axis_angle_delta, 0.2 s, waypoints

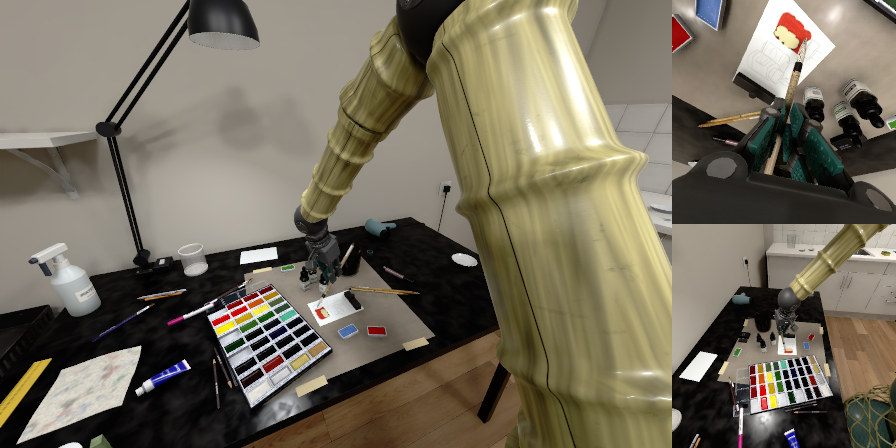R 736 -220 104, 18 -31 -94, 87 49 0, 10. Base. Camera 138 -30 561, 86 -29 -42, -32 -95 0

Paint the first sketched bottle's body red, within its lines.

position: -0.6 -1.3 -1.2; rotation: 0.10 -0.06 0.99 0.8; gripper: 0.0
base: 0.0 0.0 0.0
